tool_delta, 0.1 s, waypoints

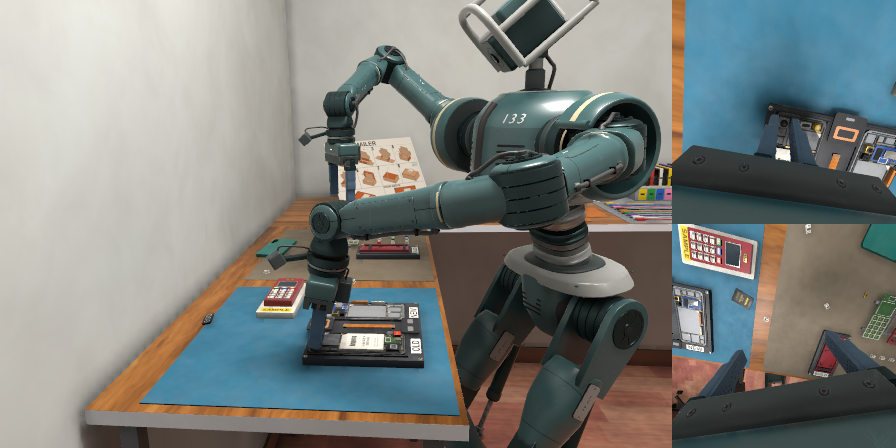R 7 219 1225, -1 100 -1, -31 0 95, 110. L -47 390 802, -18 98 3, 13 -1 99, 16. Base. Camera 429, -1 23 97, 100 4 0

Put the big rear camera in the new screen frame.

R500500500500499500500 L499500503500500500500 B500500500
